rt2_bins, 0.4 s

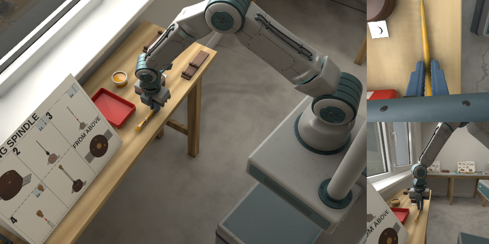R 558 207 17, 2 -7 -100, -98 -18 0, 9. Base. Camera -137 807 1276, 38 -41 -83, -74 -68 -1

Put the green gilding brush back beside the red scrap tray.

0 128 128 127 128 128 128 193 128 128 128
